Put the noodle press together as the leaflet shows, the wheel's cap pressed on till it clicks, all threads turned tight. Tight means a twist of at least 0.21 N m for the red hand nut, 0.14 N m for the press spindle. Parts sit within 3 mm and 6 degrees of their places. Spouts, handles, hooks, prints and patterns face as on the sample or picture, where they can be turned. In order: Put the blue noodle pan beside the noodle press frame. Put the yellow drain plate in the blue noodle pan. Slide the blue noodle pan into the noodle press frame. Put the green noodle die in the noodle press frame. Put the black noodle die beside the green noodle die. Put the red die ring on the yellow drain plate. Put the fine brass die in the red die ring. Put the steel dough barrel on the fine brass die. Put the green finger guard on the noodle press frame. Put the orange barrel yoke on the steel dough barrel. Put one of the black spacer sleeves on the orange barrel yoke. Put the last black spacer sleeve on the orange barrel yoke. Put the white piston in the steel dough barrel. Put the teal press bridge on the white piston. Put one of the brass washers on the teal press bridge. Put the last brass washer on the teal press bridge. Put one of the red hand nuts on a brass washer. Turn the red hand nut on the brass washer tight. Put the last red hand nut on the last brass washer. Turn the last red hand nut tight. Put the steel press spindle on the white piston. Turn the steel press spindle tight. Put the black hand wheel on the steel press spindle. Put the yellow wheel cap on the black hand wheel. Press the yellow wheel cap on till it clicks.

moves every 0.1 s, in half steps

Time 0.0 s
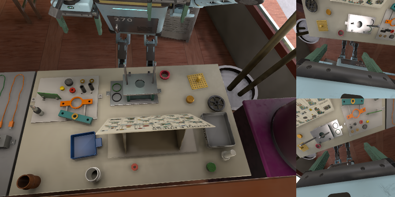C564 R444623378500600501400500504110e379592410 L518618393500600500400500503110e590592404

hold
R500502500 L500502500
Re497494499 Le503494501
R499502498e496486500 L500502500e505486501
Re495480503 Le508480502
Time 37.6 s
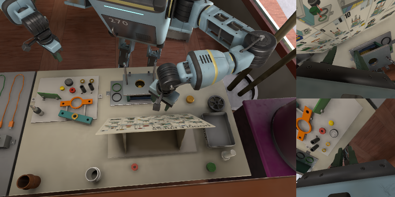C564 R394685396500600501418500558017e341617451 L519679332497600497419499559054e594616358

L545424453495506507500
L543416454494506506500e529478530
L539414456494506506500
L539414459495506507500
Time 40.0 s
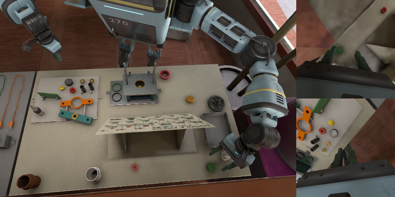C564 R394685396500600501418500558017e341617451 L574690275462589474441498581060e604631365

L518584483493504504500
L511560487495504503500
L505538493497502502500
L502522499
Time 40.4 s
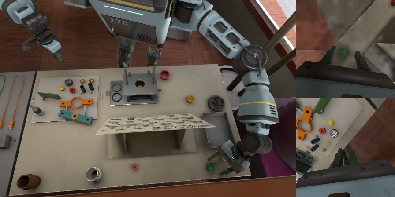C564 R394685396500600501418500558017e341617451 L576704272458586472443499582060e600638363

L502516499
hold
L500502500
hold
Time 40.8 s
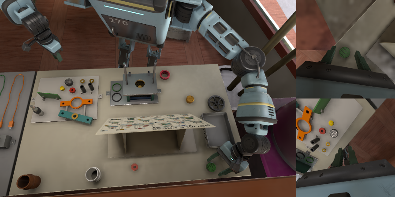C564 R394685396500600501418499558017e341617451 L577707272459586472443500582060e600639362

hold
hold
L500510500
L498520501
L498530501
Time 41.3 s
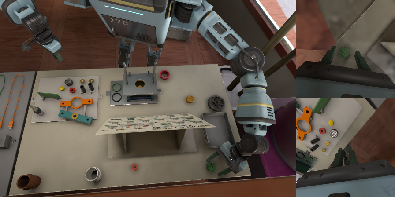C564 R394685396500600501418499558017e341617451 L577709272459587472443500582060e599640362

L498534501498500501500e493510495
L500532500
L500522500
hold
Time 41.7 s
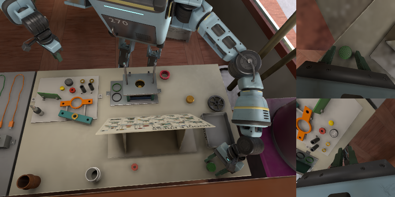C564 R394685396500600501418499558017e341617451 L576715272458586471443500582060e598643361

L500502500
L502500499500500500460
L502500499500500500460
L500500500500500500460
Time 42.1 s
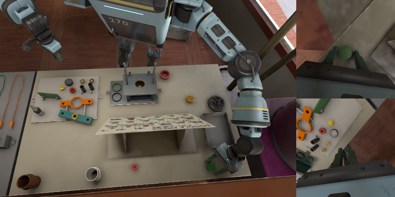C564 R394685396500600501418499558017e341617451 L576715272458586471443500582045e597643361

L500500500500500500460
L500500500500500500490
L500500500500500500490
L500500500500500500490
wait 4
L500492500
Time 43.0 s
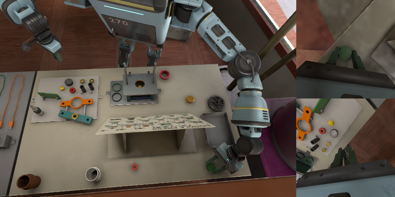C564 R394685396500600501418499558017e341617451 L576715272458586471443500582039e597643361

L498482501
L492462502500508496500
L483444503497518490500
L471424505496524486500
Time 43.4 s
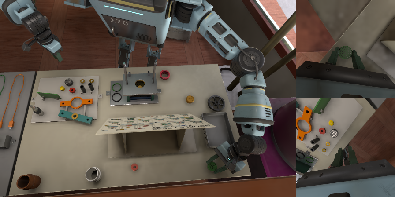C564 R394685396500600501418499558017e341617451 L575708272460587473449503586039e599639362

L463412508498528485500
L456408507498532485500e495452491
L452408509498534485500e491450492
L450408510498532485500
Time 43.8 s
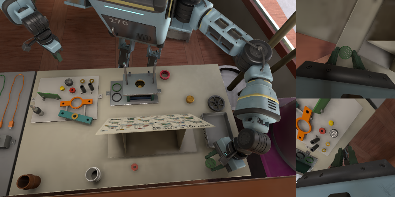C564 R394685396500600501418499558017e341617451 L566688274465591480471510595039e599629361

L447412512500532484500
L444416514501534486500
L440416516499534487500
L437418518500534488500
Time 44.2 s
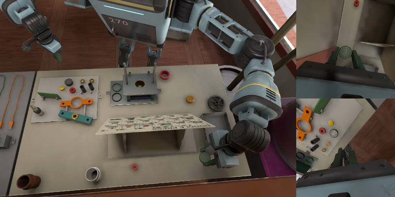C564 R394685396500600501418499558017e341617451 L553668277471595487497512599039e594621358

L434424522502534487500e461454481
L427428526502534487500
L424434528503534489500
L421444532504534491500
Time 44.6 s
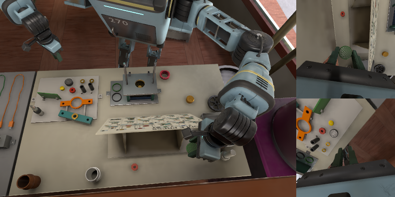C564 R394685396500600501418499558017e341617451 L538652283478597495524510597039e585612353

L416450535504534491500
L413462541504534491500e450474485
L409470546505536493500e449476488
L409482550506536494500e449480488
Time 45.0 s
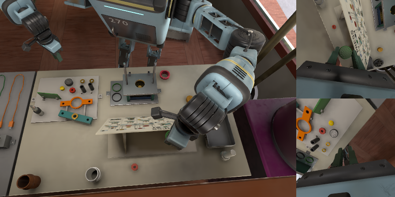C564 R394685396500600501418499558017e341617451 L518643292485599503549505587039e574606350

L410492552506534494500e449488488
L414502555506534494500e449492488
L414514559507536496500e452500489
L418522561507536496500e449502488
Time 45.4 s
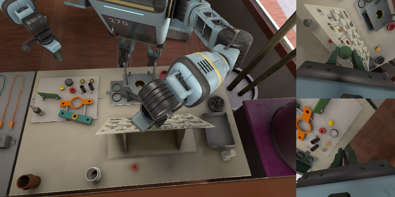C564 R394685396500600501418499558017e341617451 L499644304491599511570499571039e563604347

L421530564509534495500
L425536566510534497500
L430540566509534499500
L435546568511534498500e451520491
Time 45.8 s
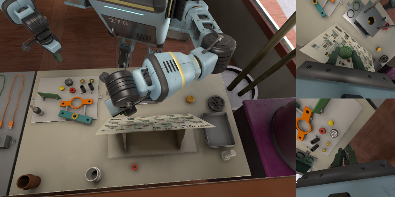C564 R394685396500600501418499558017e341617451 L482652318498598519587493550039e552607344

L438550568511534498500e450518494
L443554570511534498500
L450560573512534500500
L456562572513534502500
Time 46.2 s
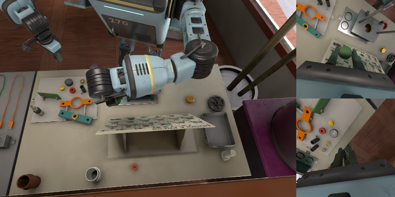C564 R394685396500600501418499558017e341617451 L469664334505596526596488524039e541613343

L461566573513534502500
L468568572513534502500e465542499
L473572573514532504500e466540501
L483576575514532504500e473546502
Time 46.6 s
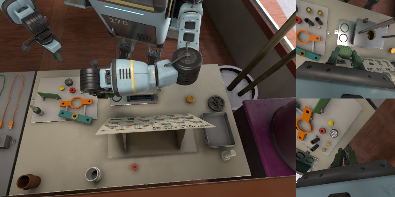C564 R394685396500600501418499558017e341617451 L462679350511593534599489498039e533623342

L489574573514532504500e476552502
L497576571516532504500e481556504
L503576570516532504500e485556506
L510574566515530505500e490554506
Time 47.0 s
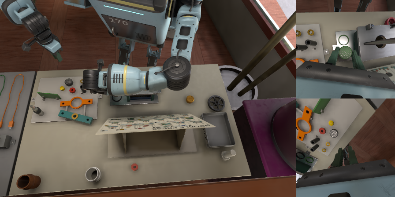C564 R394685396500600501418500558017e341617451 L461696366518590541596494472039e528635343

L512566557515526505500e495550507
L511550540512518505500e499538505
L508532521506510503500
L504522511
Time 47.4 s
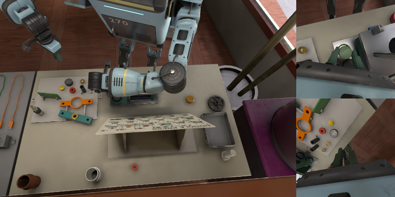C564 R394685396500600501418499558017e341617451 L463708375521587545591499458039e527643344

L501514506500502500500
L501508502
hold
hold
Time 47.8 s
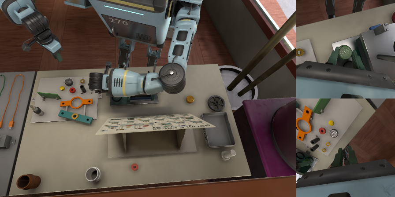C564 R394685396500600501418499558017e341617451 L463710376522587545590499457039e527644345

L500500500
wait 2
L500502500
L498506501
L499508503
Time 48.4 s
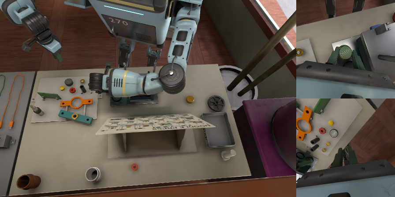C564 R394685396500600501418499558017e341617451 L463711376522587545590499457039e527645345

L501510502
L500510500
L500512500
L500512500
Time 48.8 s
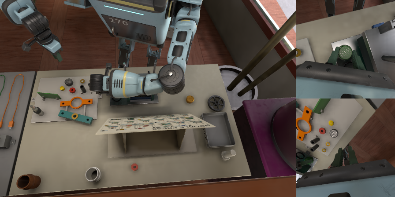C564 R394685396500600501418499558017e341617451 L463713376522587545590499457039e527646345

L500508500
hold
hold
L500500500500500500515
hold
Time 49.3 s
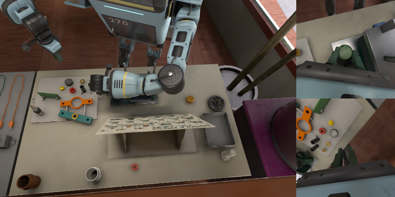C564 R394685396500600501418499558017e341617451 L463714376522587545590500457044e526647345

hold
hold
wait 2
L500494500
L500486500
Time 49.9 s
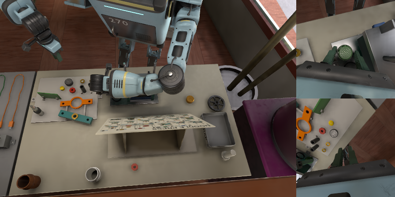C564 R394685396500600501418499558017e341617451 L463713376522587545590499457054e527647345

L500474500
L498462497498498501500
L483450478493492500500e493460495
L469444455485484497500
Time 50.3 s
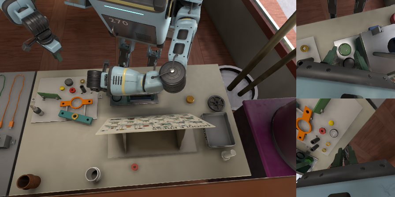C564 R394685396500600501418499558017e341617451 L461704372520588542592498461054e527641344

L479442436480480498500
L503444425478478499500
L538450425478476501500e556448486
L567458436478474501500e582450485
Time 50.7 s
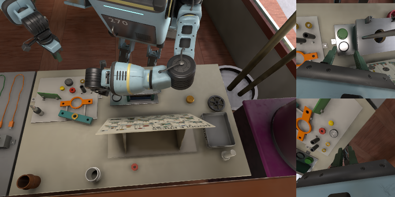C564 R394685396500600501418500558017e341617451 L465692357514594530597492479054e532630342

L584468449479474500500e596460491
L592476459479476500500e607466498
L596480465480476502500e610470506
L598484469481474504500e610476515
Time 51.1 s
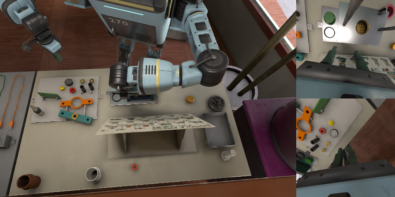C564 R394685396500600501418500558017e341617451 L485687348508598517600492500054e555622342

L599486471481474504500
L599488471480476505500
L591492470482476506500
L579494468485478506500
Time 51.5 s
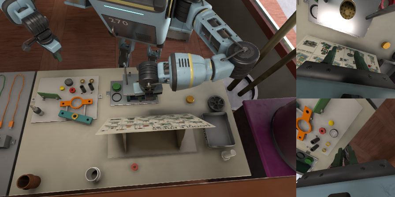C564 R394685396500600501418500558017e341617451 L506684341501600504598498520054e579620349

L556498477490484503500e559494530
L536500486494490501500e534496519
L515500494
L503502498
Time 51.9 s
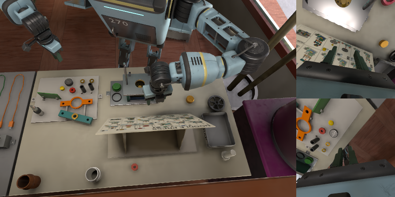C564 R394685396500600501418500558017e341618451 L513684339500600500597500526054e589620354

L499498498
hold
B500500501
B499504510
B498510525
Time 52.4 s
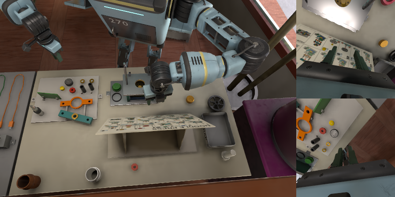C564 R395685395500600501418500557017e342618449 L514684339500600500596500527054e590620355

B496517541
B495523554
B494526562
B494526565
